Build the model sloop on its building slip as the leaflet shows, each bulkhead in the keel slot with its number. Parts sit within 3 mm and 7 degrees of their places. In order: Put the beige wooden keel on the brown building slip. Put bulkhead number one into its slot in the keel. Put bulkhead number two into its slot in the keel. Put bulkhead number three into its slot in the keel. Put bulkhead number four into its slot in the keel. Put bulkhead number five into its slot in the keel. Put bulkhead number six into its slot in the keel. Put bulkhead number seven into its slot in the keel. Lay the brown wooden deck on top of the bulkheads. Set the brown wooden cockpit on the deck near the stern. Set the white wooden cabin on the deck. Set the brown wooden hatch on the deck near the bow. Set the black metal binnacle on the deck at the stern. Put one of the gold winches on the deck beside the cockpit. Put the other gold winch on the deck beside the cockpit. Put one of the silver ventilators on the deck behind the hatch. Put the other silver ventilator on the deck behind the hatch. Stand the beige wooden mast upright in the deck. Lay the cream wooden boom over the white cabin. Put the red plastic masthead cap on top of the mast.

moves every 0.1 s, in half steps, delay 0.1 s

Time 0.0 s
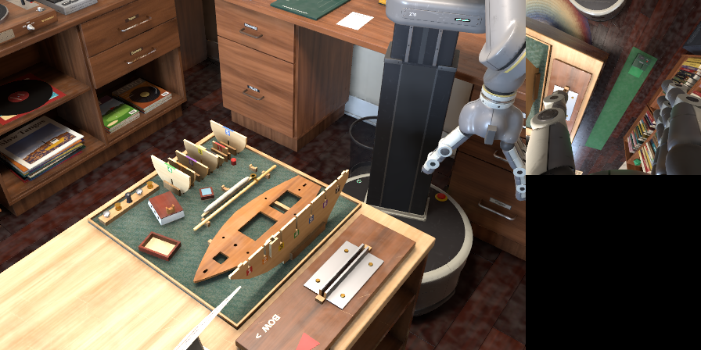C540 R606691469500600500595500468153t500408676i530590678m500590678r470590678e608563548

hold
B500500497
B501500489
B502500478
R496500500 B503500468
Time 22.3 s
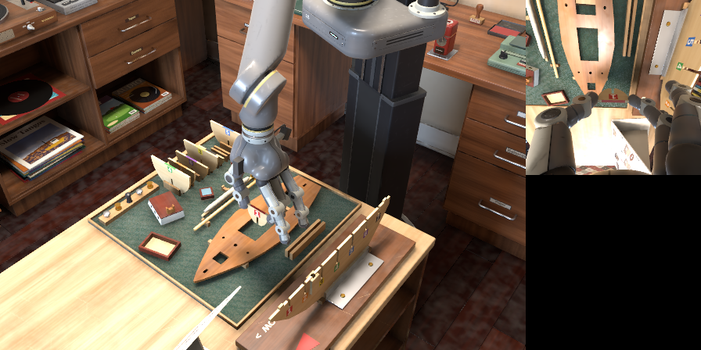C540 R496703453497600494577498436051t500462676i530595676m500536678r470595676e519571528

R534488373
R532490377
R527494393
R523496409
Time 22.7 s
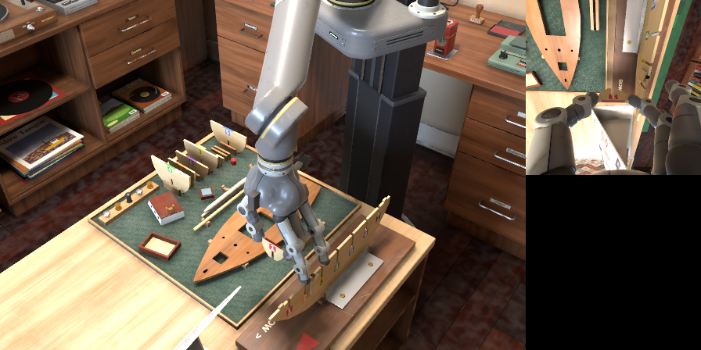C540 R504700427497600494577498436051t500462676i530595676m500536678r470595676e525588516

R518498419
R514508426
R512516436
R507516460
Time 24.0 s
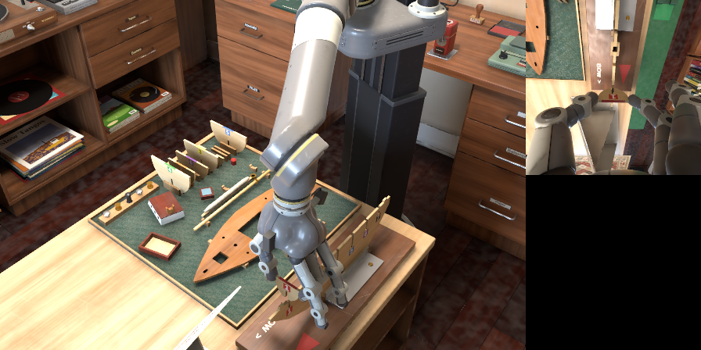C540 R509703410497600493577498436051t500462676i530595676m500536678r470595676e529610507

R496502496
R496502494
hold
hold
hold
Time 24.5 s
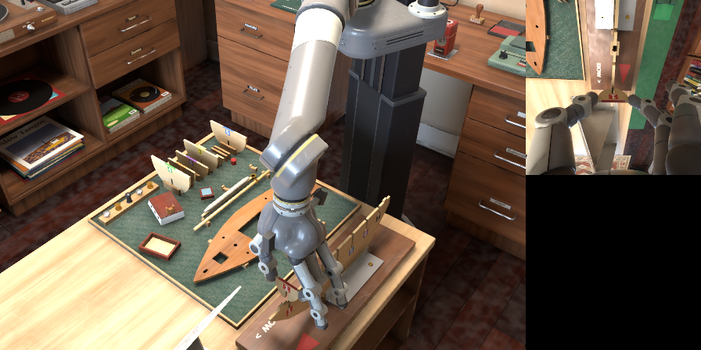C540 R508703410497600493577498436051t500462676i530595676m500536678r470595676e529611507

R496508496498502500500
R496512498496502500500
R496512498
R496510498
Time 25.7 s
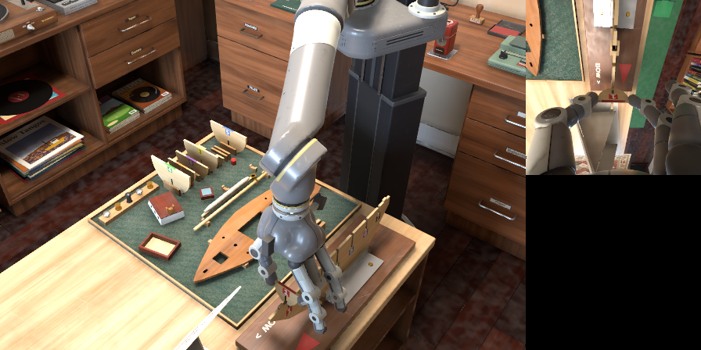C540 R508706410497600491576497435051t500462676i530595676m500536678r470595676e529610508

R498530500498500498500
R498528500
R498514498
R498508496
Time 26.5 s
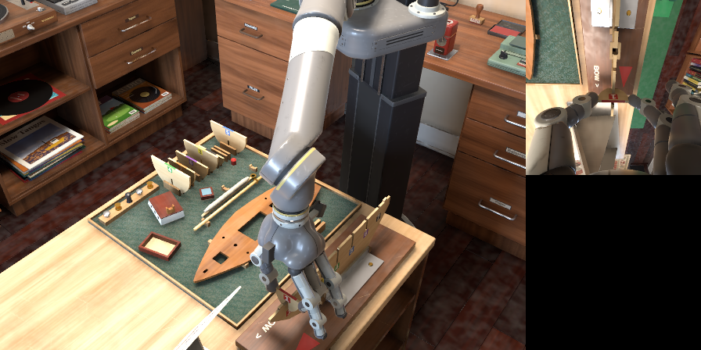C540 R509711410498600490576495435051t500462676i530595676m500536678r470595676e528612507

hold
hold
hold
R498516496498500502500
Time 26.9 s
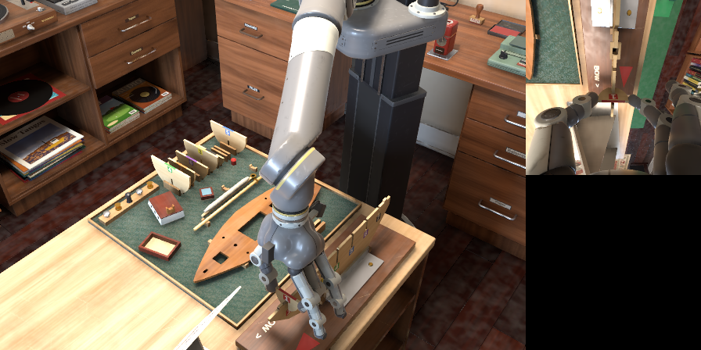C540 R508711410498599490576495435051t500462676i530595676m500536678r470595676e528611507

R498528496498498504500
R498526498
R498514496
R496508496
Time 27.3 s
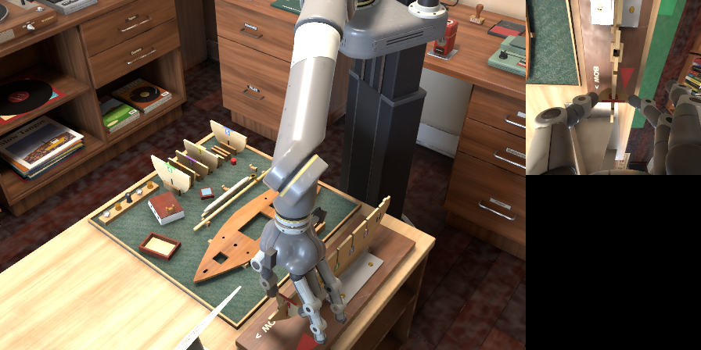C540 R509715410496599489577496436051t500462676i530595676m500536678r470595676e529613507

hold
hold
hold
R498502498t500506499m500489498
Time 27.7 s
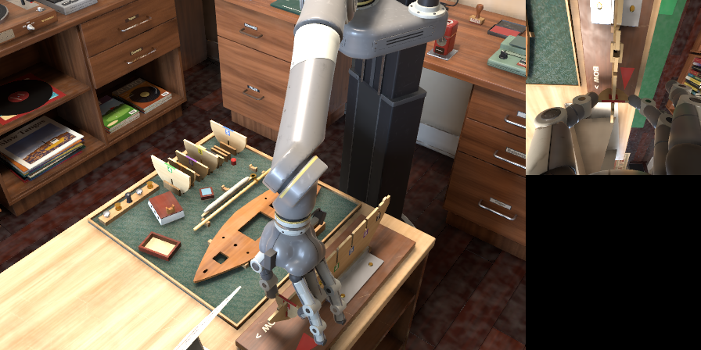C540 R508716410496599489577496436051t500462676i530595676m500536678r470595676e528613507

R498500498t500502500m500496500
Rt500499500m500501500
Rt500498500m500502500
R496502496t500497500m500503500
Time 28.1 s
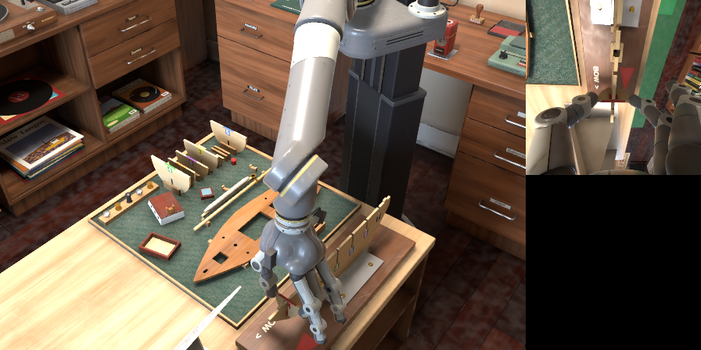C540 R509715410496599489577496436054t500461676i530595676m500538678r470595676e529612507

R496496496t500496500m500504500
R498474496t500488500i500514493m500511500r500515492
R496454502t500481500i500520489m500519500r500517491
R481458529t500477500i500519488m500522500r500520487
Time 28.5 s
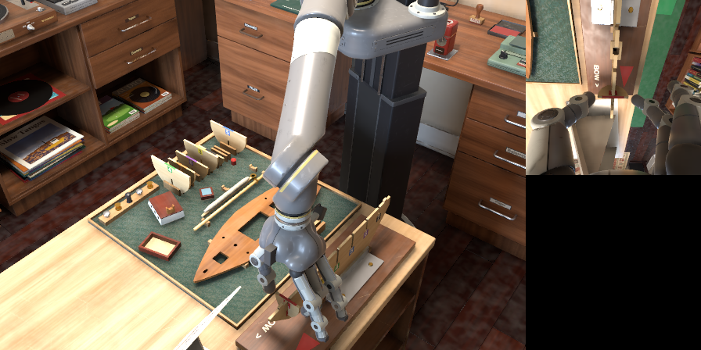C540 R508709410496599489577496436075t500450676i530607670m500549679r470606671e529608508

R462476561i500514489r500515489
R447492586502500498500i500510492r500512491e477394543
R441502600504500498500i500508494r500508494
R439508606504502498500
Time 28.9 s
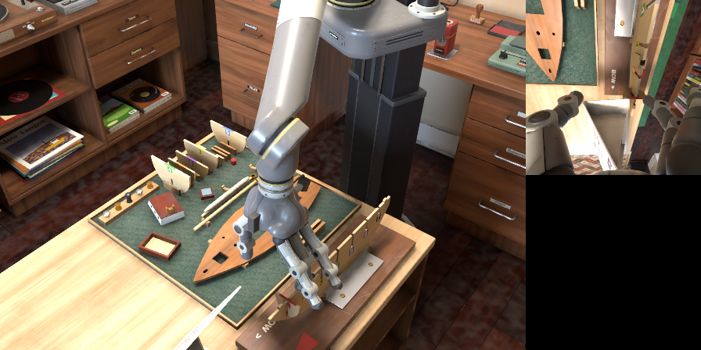C540 R499706428496599490577496436106t500434676i530623658m500564678r470623658e522588516

R439512606504502496500r500501499
R437514606504500496500
R439516606506500498500
R441516604r500502498
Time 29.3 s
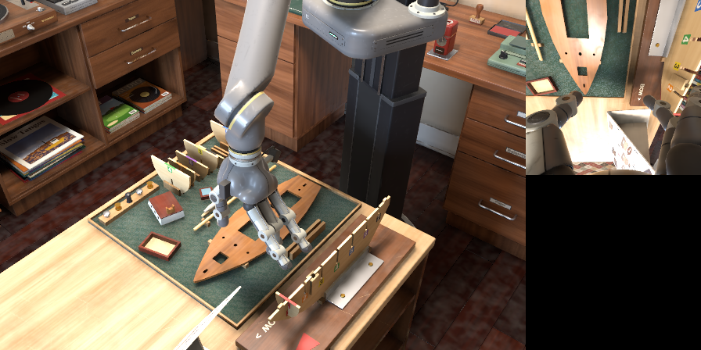C540 R486708452498600492576496436107t500434676i530624657m500564678r470623659e513577527

R439516604504500498500
R437516606504500498500r500503497
R437518606504500498500
R441516602504500498500e473472547
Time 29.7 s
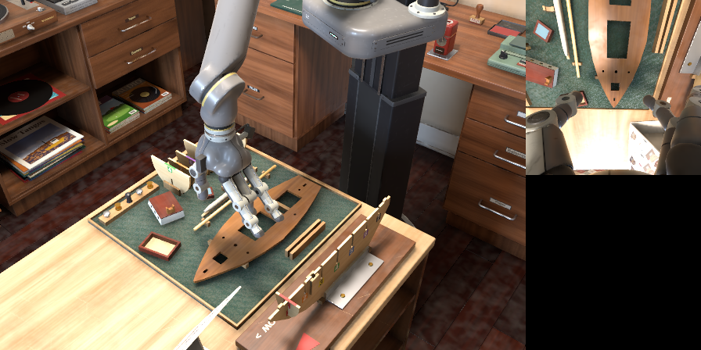C540 R473711476498600494577497436107t500434676i530624657m500564678r470622659e503571538

R441516604504500498500e475474547
R439516604504500498500
R437518606504500498500
R437518604504500498500
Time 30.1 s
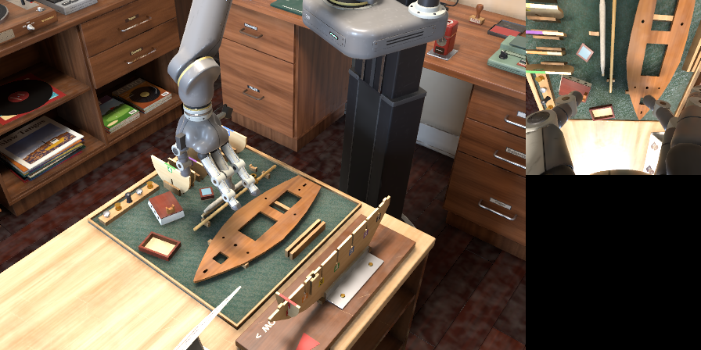C540 R460714500500600496577498436107t500434676i530624657m500564678r470622659e495568549

R439516604504500498500
R441516604504500498500
R441516602
R452514583504502498500
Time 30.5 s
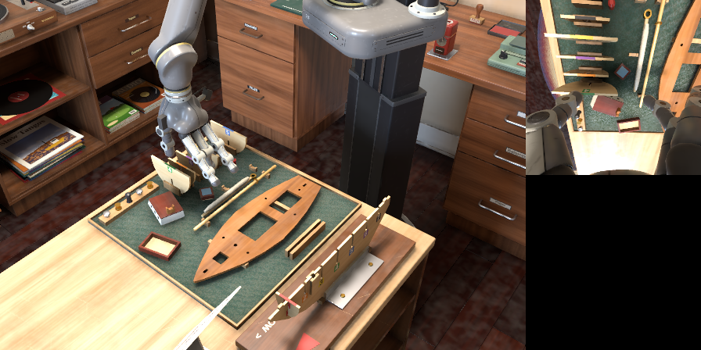C540 R448717523501600498577498436107t500434676i530624657m500564678r470622659e486568562

R464512559
R479510527502500500500
R492510508
hold
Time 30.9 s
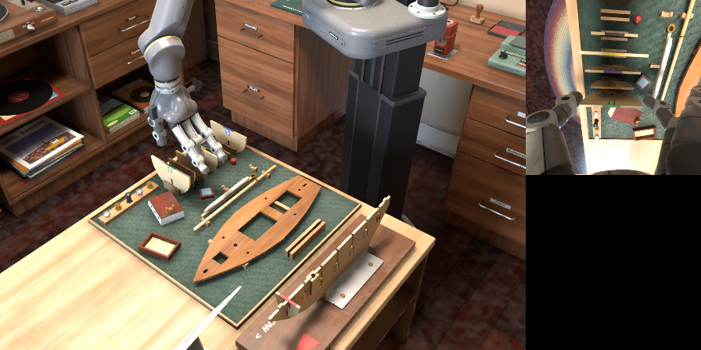C540 R443719531502600499577498436107t500434676i530624657m500564678r470622659e482569566

R498506498
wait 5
R498504500
hold
hold
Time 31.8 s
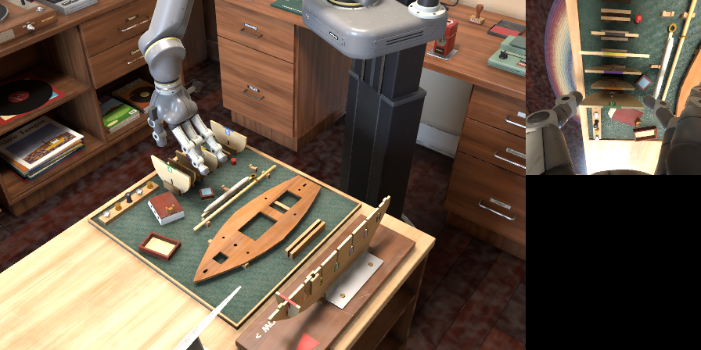C540 R443719531501600499577498436107t500434676i530624657m500564678r470622659e482569566

hold
R500524500
R500546500
R498554500
R498550500
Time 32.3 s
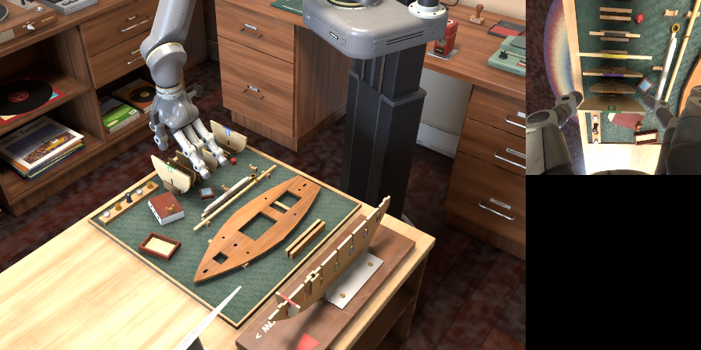C540 R444725531502600499577498436107t500434676i530624657m500564678r470622659e479574564

R498536500
R498520498
R498510498
hold
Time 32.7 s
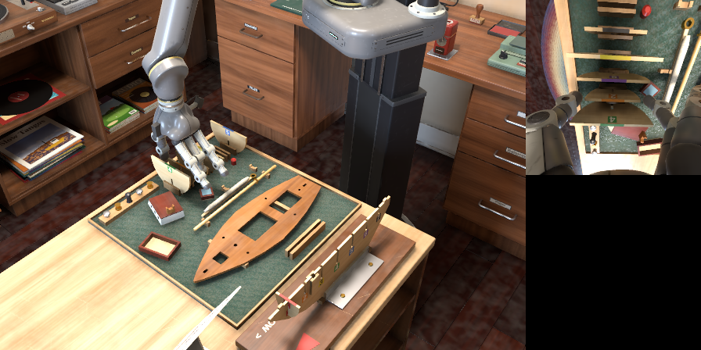C540 R444731531502600499577498436107t500434676i530624657m500564678r470622659e478578563

hold
R498504500t500504500m500497500r500502498
Rt500505500m500496500
Rm500496500
Rt500503500m500496500r500503497
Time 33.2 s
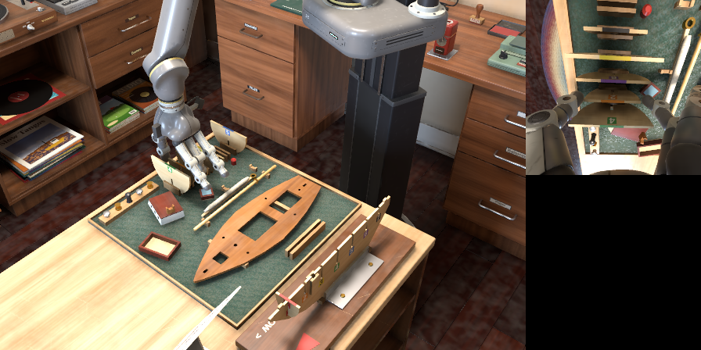C540 R444732532501600499577498436100t500438676i530624657m500560678r470621660e478578563

Rt500502500m500496500
Rt500502500m500495500
Rt500503500m500495500
Rt500499500m500500499
R496500498t500503500m500495500r500503497
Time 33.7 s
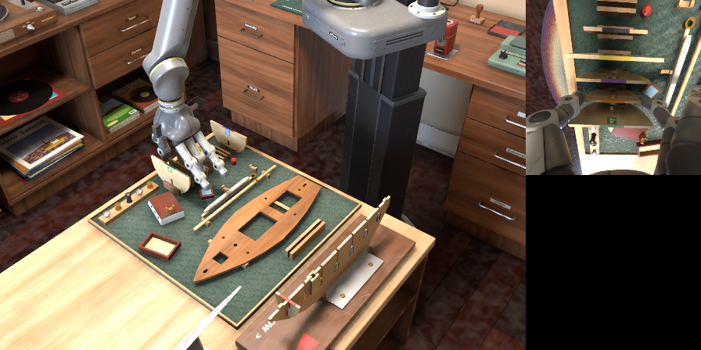C540 R444732532501600499577498436095t500438676i530624657m500557678r470621661e478578563

R496492498t500507500i500496504m500490500r500499500e514478500
R498476500t500509500i500491507m500486500r500495504e520466505
R504464496t500509500i500491507r500494505e526458509
R527464477t500511500i500492506m500485499r500495504e536456497
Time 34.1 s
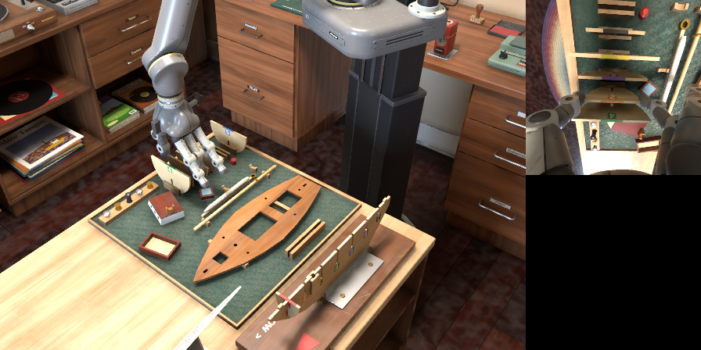C540 R444726531501600499577499436093t500439676i530617664m500555678r470613667e480574563

R553472452i500492505r500496502e549458475
R578484432500500500500i500492505r500497502
R590492423i500492505r500497502
R594496419i500492505r500494503
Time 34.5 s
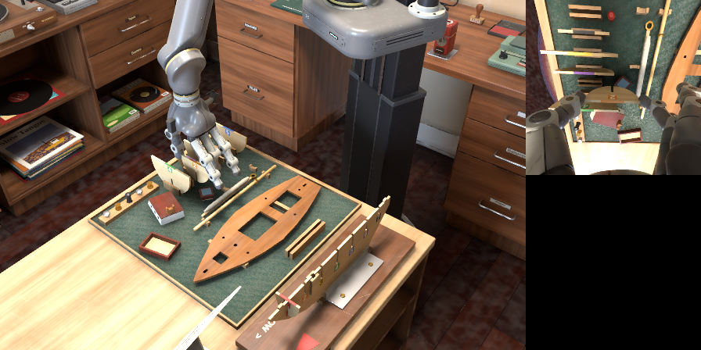C540 R460722518501600499577498436092t500440676i530607670m500555678r470609669e490568554

R592498419i500492505r500496502
R589496415i500492504r500496502
R585492410r500495503
R579486406
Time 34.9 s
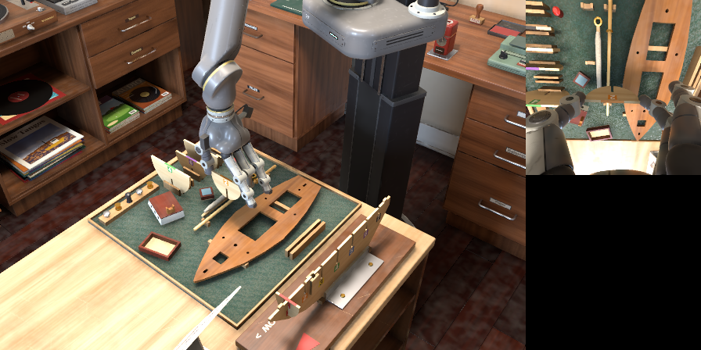C540 R480720499501600499576499435092t500440676i530598675m500555678r470603673e503567542

R573480402i500497501r500496502e567492458
R567476396e565496460
R561472394e559500466
R553468394r500498501e553502470
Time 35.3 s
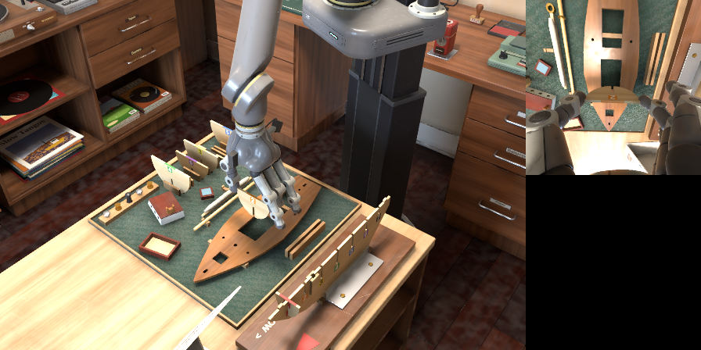C540 R495714477501600499576499436092t500440676i530595676m500555678r470599675e515568533

R547466391e549508469
R543464389e543514469
R539462389e541518469
R537460387498500498500e539526467
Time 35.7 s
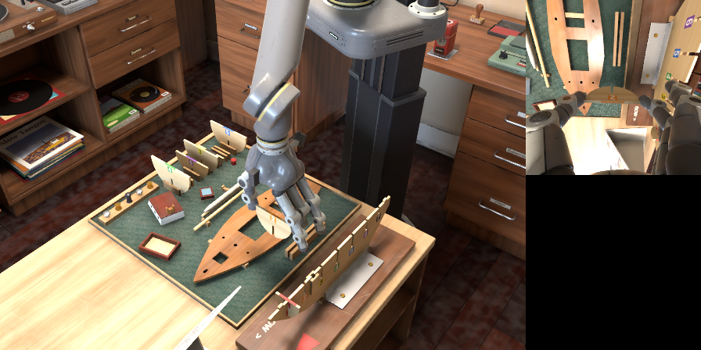C540 R505705452501600499576499436092t500440676i530595676m500555678r470597676e523573525

R535462387e537534465
R535466389e535544463
R535472393
R529486411
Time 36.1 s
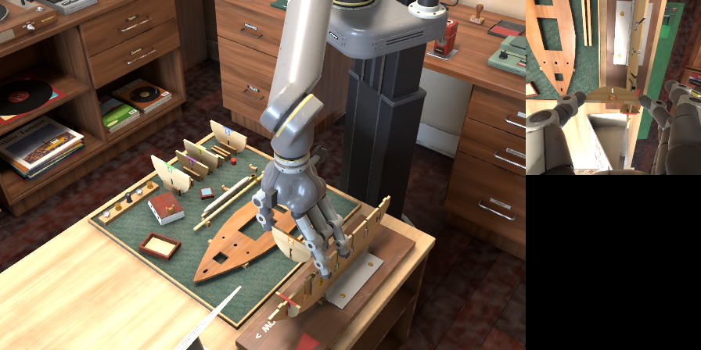C540 R514697428502600499576498436092t500440676i530595676m500555678r470597676e529586515

R518502433
R507510462
R498510486
R496506498
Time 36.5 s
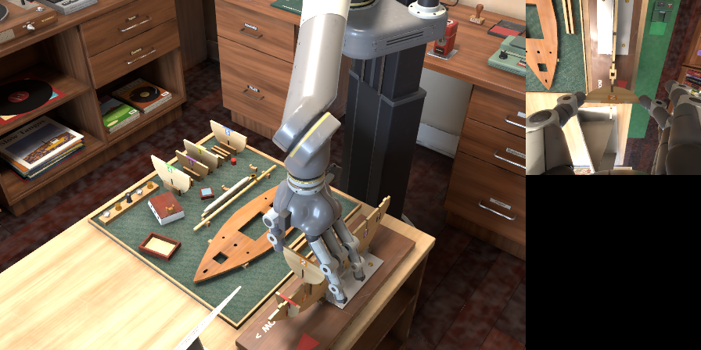C540 R517697419502600499576498436092t500440676i530595676m500555678r470597676e531596510

R496506500
hold
hold
hold
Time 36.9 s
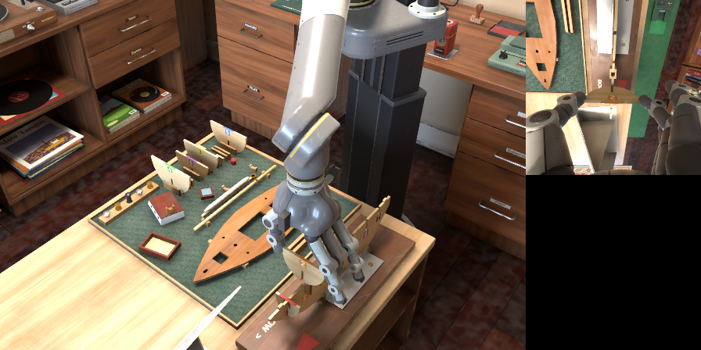C540 R516698419502600498576498436092t500440676i530595676m500555678r470597676e531596511

R498508498498500500500
R500514498496500502500
R498514498
R498510498
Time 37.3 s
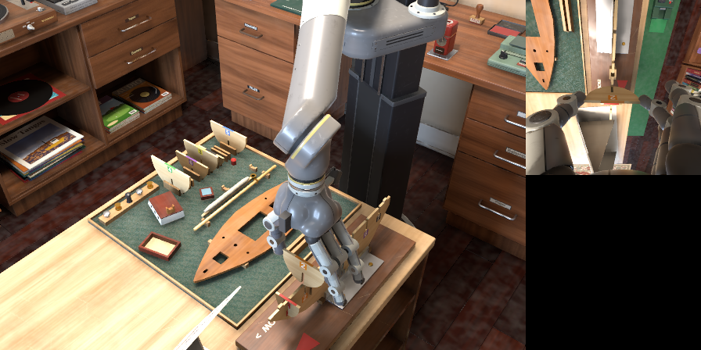C540 R517700419501600497577497436092t500440676i530595676m500555678r470597676e531595511

R498508498
R498508498
R498506498
R498506498
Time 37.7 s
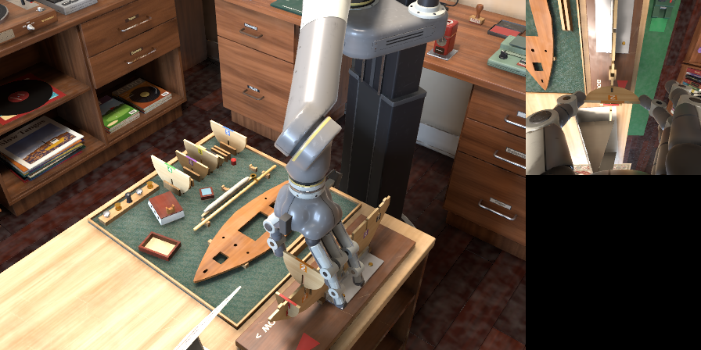C540 R517701419501600497576497436092t500440676i530595676m500555678r470597676e531596511

hold
hold
hold
R498526500
R498546502
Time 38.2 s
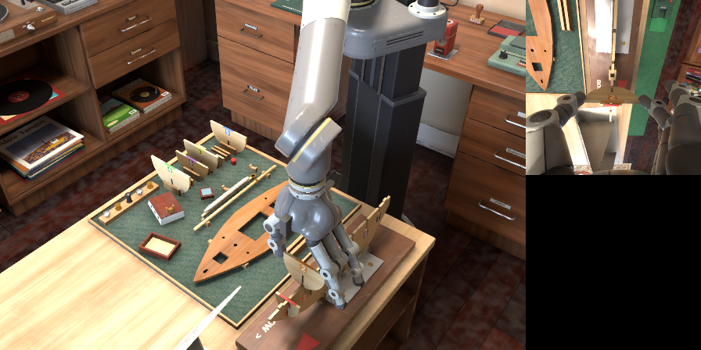C540 R517701419501600496577497436092t500440676i530595676m500555678r470597676e531597510

R498540502
R498518498
R498508498
R498508498
